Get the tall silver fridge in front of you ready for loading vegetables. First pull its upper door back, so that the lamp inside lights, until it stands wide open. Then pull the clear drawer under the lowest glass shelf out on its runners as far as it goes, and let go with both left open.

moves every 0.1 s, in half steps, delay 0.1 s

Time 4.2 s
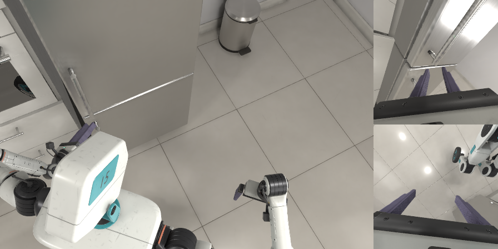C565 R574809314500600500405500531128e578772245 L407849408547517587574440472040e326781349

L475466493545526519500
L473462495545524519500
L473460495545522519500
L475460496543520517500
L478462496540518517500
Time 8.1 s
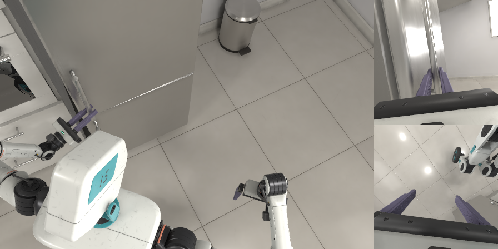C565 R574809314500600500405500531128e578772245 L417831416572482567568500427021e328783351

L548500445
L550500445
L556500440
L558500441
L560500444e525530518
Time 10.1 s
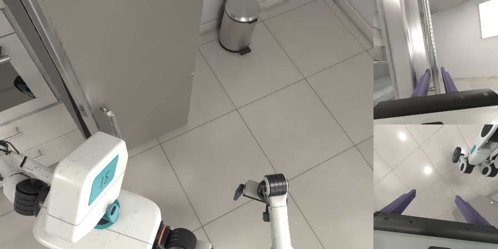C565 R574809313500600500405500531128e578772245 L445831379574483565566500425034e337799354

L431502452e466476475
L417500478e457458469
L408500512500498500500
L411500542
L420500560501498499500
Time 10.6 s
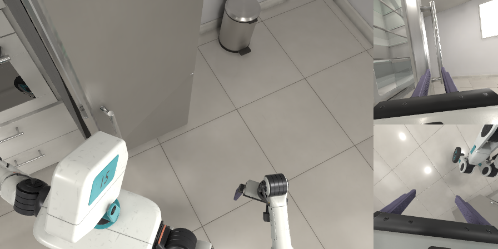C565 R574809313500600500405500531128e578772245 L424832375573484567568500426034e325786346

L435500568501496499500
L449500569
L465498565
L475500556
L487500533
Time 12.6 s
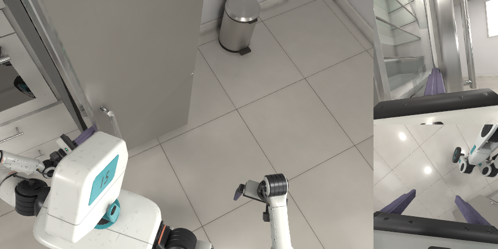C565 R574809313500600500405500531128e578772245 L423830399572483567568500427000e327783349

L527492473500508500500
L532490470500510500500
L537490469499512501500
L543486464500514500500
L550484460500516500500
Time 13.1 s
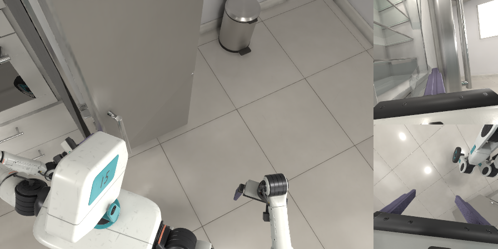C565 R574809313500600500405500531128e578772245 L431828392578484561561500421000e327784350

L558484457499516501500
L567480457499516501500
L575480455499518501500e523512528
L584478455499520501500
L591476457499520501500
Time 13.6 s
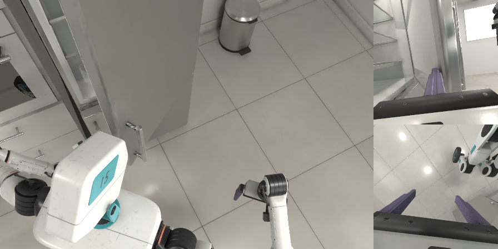C565 R574809313500600500405500531128e578772245 L450823380587486548548500412000e332788355

L595476461500518503500
L598476467500516503500e558528545
L600476473499516501500e567526549
L601476480499516501500e574522548
L601476486500514503500e580518546
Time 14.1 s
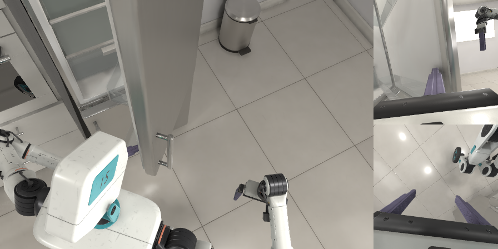C565 R574809313500600500405500531128e578772245 L477816371594488533534500406000e349795368

L601476491500510503500e586512543
L600476500500508503500e587504542
L600476506500508503500e589496538
L600476511498508504500e589490532
L598476518498506504500e588484528
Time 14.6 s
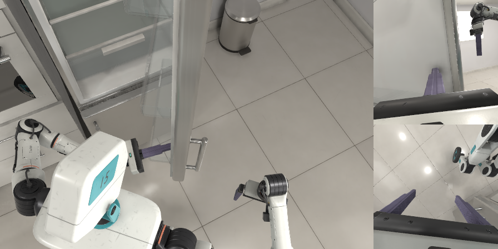C565 R574809313500600500405500531128e578772245 L505809370597491524524500403000e374796379

L597476525e588480522
L593476534500502503500e586474516
L592474541
L590476548500498503500
L588474555498496504500
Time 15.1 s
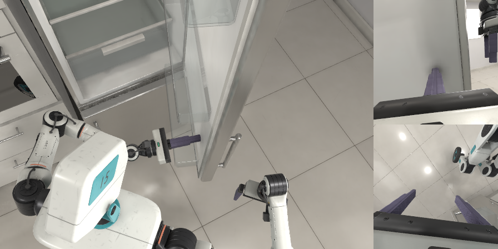C565 R574809313500600500405500531128e578772245 L532802377598493520520500402000e397790383

L584474561
L579474566500494503500
L572474575500490503500
L568472579500488503500
L559476582500486503500
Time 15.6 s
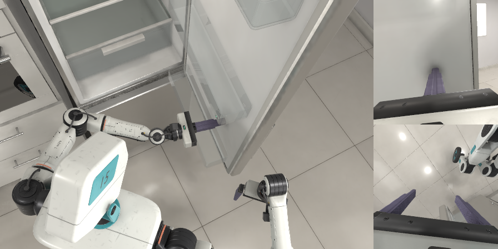C565 R574809313500600500405500531128e578772245 L554795394597496524524500403000e417784381

L550474584499486501500
L539478578497486503500
L531480575500486503500
L524484565500488503500
L517486560499486501500
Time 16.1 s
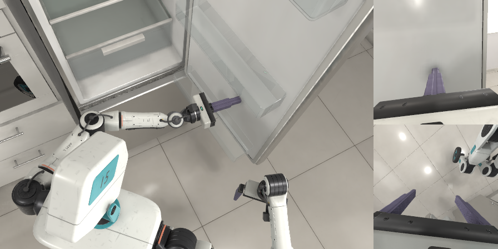C565 R574809313500600500405500531128e578772245 L567788413594499535535500406000e431779374

L511490547500488503500
L507490537501492501500
L506494527500494500500
L503500519
hold
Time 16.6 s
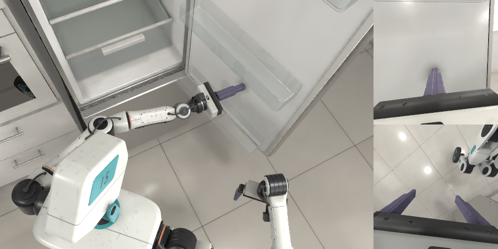C565 R574809313500600500405500531128e578772245 L569785424591500542542500409000e438778370

L498500504500498500500
hold
hold
L469504520495492488540
L435508538490482477540e448540529
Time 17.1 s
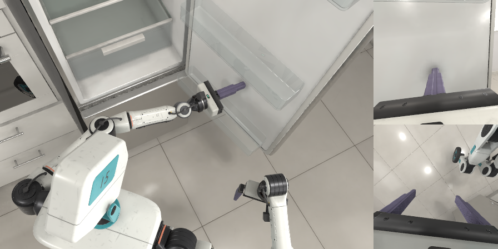C565 R574809313500600500405500531128e578772245 L569785425590499543543499410000e436780371

L412510549487476468540e438554527
L406512549485474463540
L402514550485472460540
L400518548483470458523
L400520545483470458500
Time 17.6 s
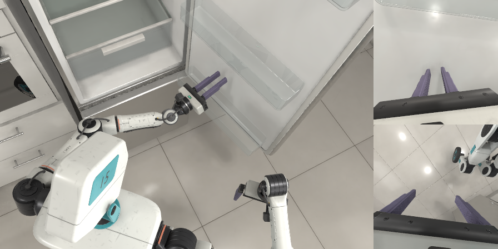C565 R574809313500600500405500531128e578772245 L543789438573480565559470425046e421797374

L402522541485468457500
L402524538485468457500e492542480
L402524538483470458500
L399526538483470458500
L398530540483468458500
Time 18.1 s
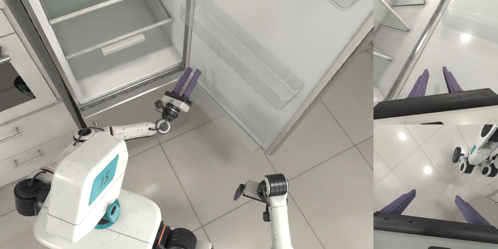C565 R574809313500600500405500531128e578772245 L516795449540469586558436449046e417808369

L397532538483468458500
L392532539483468458500
L389534542483470461500
L388534544483470461500
L388532546485470463500e490502501
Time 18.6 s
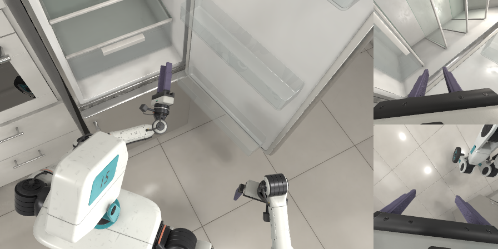C565 R574809313500600500405500531128e578772245 L486804460502475597538411476046e415814365

L389532548484472465500
L391530546486476467500
L396528544488478470500
L411522542490480474500
L428518534491484481500
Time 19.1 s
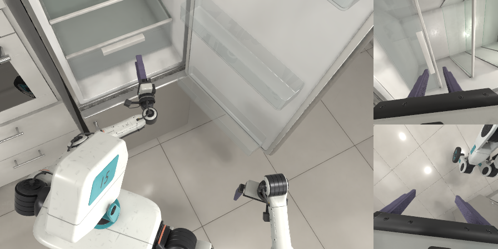C565 R574809313500600500405500531128e578772245 L456813473474492596511401494046e410814367

L441514527492488486500
L452512522495492488500
L474506513499494493500
hold
L501498499500500500500
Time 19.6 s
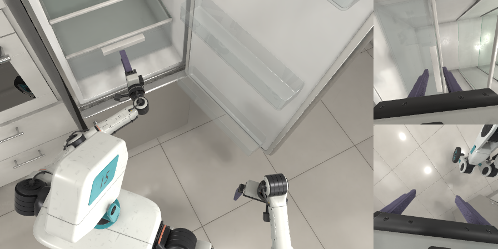C565 R574809313500600500405500531128e578772245 L443816479465500594500400499046e409813369

L501500499
L498502504
L495500521
L490498539
L490498545
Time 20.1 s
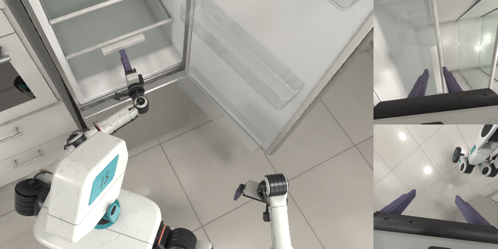C565 R574809313500600500405500531128e578772245 L442816482465499594500400499046e410811370

L491498541
L493498534
L495500527
L497500514
hold
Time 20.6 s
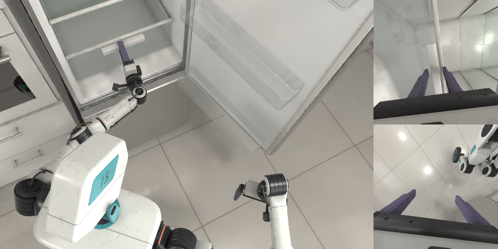C565 R574809313500600500405500531128e578772245 L440815491465499594500400499046e414805373

L500500500
hold
L500500500500500500460
L500500500500500500460
L500500500500500500460
hold
L500500500500500500460
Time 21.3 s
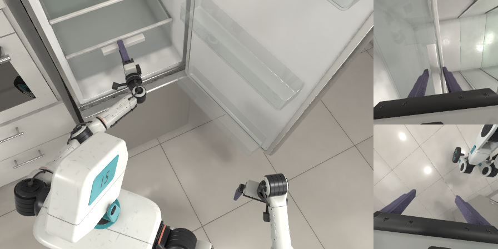C565 R574809313500600500405500531128e578772245 L440815492465500594500400500029e414805373

L500498500500500500500
L501498499
L506498489
L514498471
L526498446
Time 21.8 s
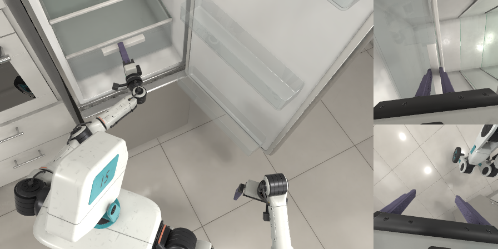C565 R574809314500600500405500531128e578772245 L441816489465500594500400500024e413807372

L537498428
L542498418
L542498418
L542498418e504524478
L542498418
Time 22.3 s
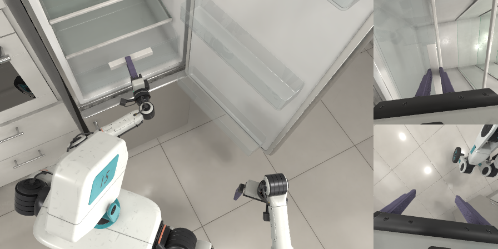C565 R574809314500600500405500531128e578772245 L452816468465500594500400500024e411816365

L542498418
L540498422
L535498435
L528498450
L521498464
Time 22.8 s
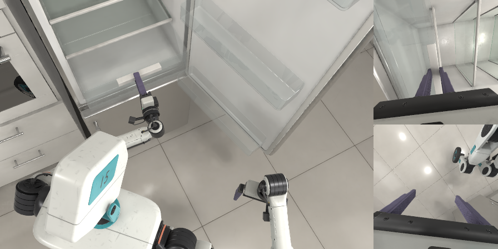C565 R574809313500600500405500531128e578772245 L461816450465500594500400500024e415821359

L517498474
L512498481
L511498485
L511498485
hold
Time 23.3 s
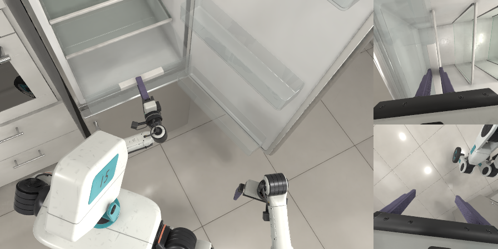C565 R574809314500600500405500531128e578772245 L462816447465500594500400500024e416822358

hold
L509498489500500500536
L506498492
L503500494
L497502500
L499502499
L503500486
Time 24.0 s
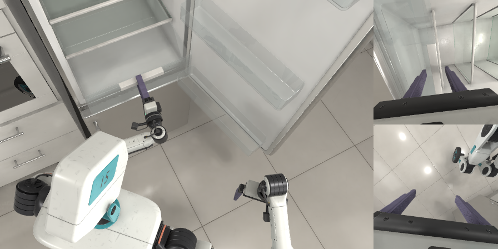C565 R574809313500600500405500531128e578772245 L463816446465500594500400500060e416822357

L514500462
L521500446
L524492432
L524486429
L522484441
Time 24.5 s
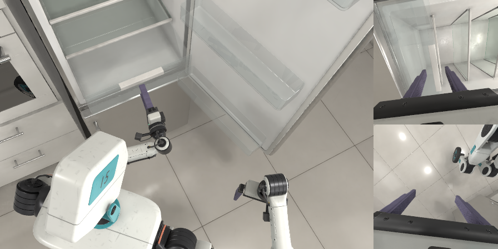C565 R574809313500600500405500531128e578772245 L468814430465500594500400500060e419825352

L516486458
L507490478
L502496493
hold
hold
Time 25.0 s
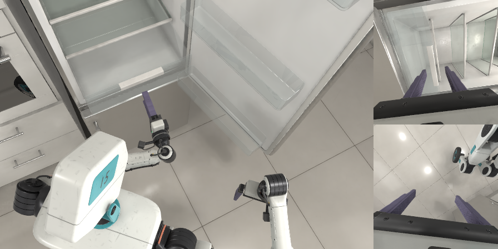C565 R574809313500600500405500531128e578772245 L471812424465500594500400500060e421825350

hold
hold
hold
hold
hold
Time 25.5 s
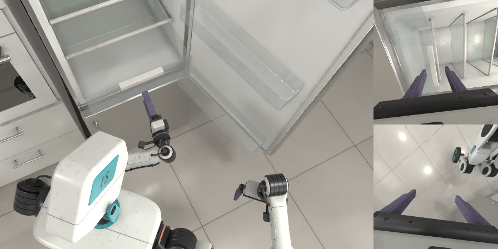C565 R574809313500600500405500531128e578772245 L471812425465500594500400500060e421825350

hold
hold
hold
hold
hold
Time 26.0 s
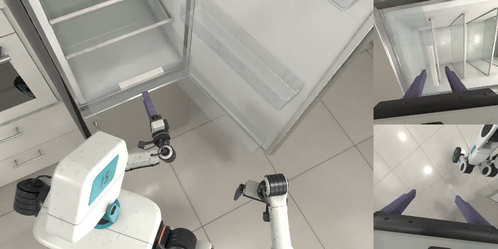C565 R574809313500600500405500531128e578772245 L471812425465500594500400500060e421825350

done
